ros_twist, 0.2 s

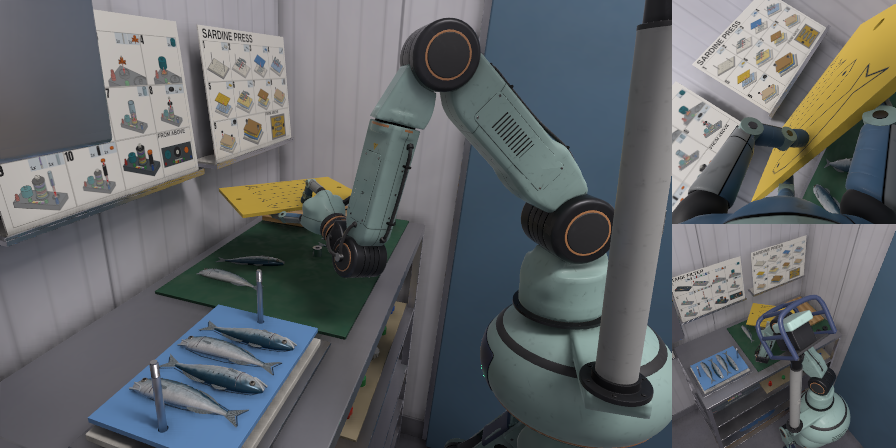R 496 4 1122, 74 -63 24, 18 -16 -97, 112, tips 0 21 119, 71 47 144, -71 48 145. Base. Camera 123 815 1381, 31 -88 -36, -94 -35 4

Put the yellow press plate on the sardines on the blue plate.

twist: {linear: {x: -0.090, y: 0.208, z: 0.031}, angular: {x: 0.02, y: -0.01, z: 0.71}}
gripper: {position: 0.110}
thumb: {thumb_x: 0.000, thumb_y: 0.000, thumb_z: 0.000}
index: {index_x: 0.000, index_y: 0.000, index_z: 0.000}
middle: {middle_x: 0.000, middle_y: 0.000, middle_z: 0.000}
cmd_vel: {linear: {x: 0.000, y: 0.000}, angular: {z: 0.00}}
